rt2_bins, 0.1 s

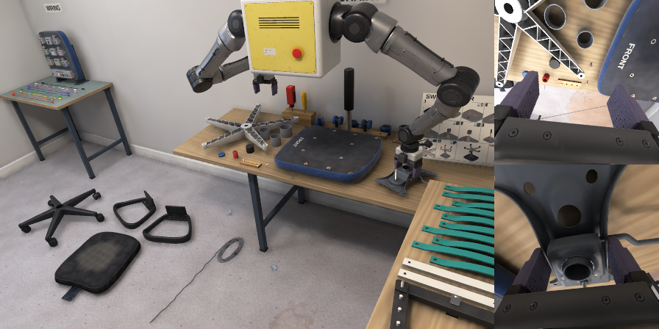R 201 -392 700, 0 0 -100, -40 -92 0, 77. L 295 339 949, 0 0 -100, 0 -100 0, 94. Base. Camera -1225 -672 1640, 67 53 -52, 55 -82 -14

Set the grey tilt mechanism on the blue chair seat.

0 131 132 139 134 135 121 72 128 128 128 128 128 128 0 128 128 128
